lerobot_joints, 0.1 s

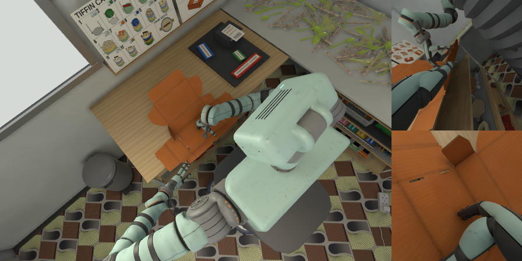R joints 41 18 -54 109 71 -126 102, 356 -4 794, -36 -9 -93, 90 22 -37, 81, tips 13 -13 102, 18 91 103, 3 94 104. L joints 32 87 -84 121 15 15 18, 268 245 760, 11 -28 -95, -34 89 -30, 25, tips 46 -87 62, 23 -121 80, 4 -129 86. Torso joints 242. Base. Camera 67 208 1764, 32 -17 -93, -66 -75 -9
{"right_j1.pos": 41.3, "right_j2.pos": 18.5, "right_j3.pos": -54.1, "right_j4.pos": 109.3, "right_j5.pos": 71.2, "right_j6.pos": -125.7, "right_j7.pos": 101.9, "right_grip.pos": 100, "right_thumb_x.pos": 12.8, "right_thumb_y.pos": -12.7, "right_thumb_z.pos": 102.0, "right_index_x.pos": 17.9, "right_index_y.pos": 91.3, "right_index_z.pos": 103.3, "right_middle_x.pos": 3.1, "right_middle_y.pos": 94.3, "right_middle_z.pos": 104.1, "left_j1.pos": 31.9, "left_j2.pos": 86.8, "left_j3.pos": -84.0, "left_j4.pos": 120.5, "left_j5.pos": 15.3, "left_j6.pos": 15.2, "left_j7.pos": 18.2, "left_grip.pos": 31, "left_thumb_x.pos": 46.3, "left_thumb_y.pos": -87.3, "left_thumb_z.pos": 62.1, "left_index_x.pos": 23.1, "left_index_y.pos": -121.1, "left_index_z.pos": 80.0, "left_middle_x.pos": 3.9, "left_middle_y.pos": -128.7, "left_middle_z.pos": 86.1, "t1.pos": 242.1, "forward.pos": 0.0, "left.pos": 0.0, "turn_left.pos": 0.0}

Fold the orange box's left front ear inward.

{"right_j1.pos": 41.1, "right_j2.pos": 18.3, "right_j3.pos": -54.0, "right_j4.pos": 107.3, "right_j5.pos": 73.1, "right_j6.pos": -125.2, "right_j7.pos": 101.0, "right_grip.pos": 100, "right_thumb_x.pos": 12.9, "right_thumb_y.pos": -12.8, "right_thumb_z.pos": 101.9, "right_index_x.pos": 18.2, "right_index_y.pos": 91.7, "right_index_z.pos": 102.4, "right_middle_x.pos": 3.1, "right_middle_y.pos": 85.3, "right_middle_z.pos": 107.1, "left_j1.pos": 47.0, "left_j2.pos": 84.7, "left_j3.pos": -94.8, "left_j4.pos": 118.5, "left_j5.pos": 10.5, "left_j6.pos": 14.4, "left_j7.pos": 28.0, "left_grip.pos": 31, "left_thumb_x.pos": 46.4, "left_thumb_y.pos": -87.3, "left_thumb_z.pos": 62.2, "left_index_x.pos": 22.1, "left_index_y.pos": -120.2, "left_index_z.pos": 81.1, "left_middle_x.pos": 4.0, "left_middle_y.pos": -129.0, "left_middle_z.pos": 85.6, "t1.pos": 241.5, "forward.pos": -0.1, "left.pos": 0.2, "turn_left.pos": 0.0}
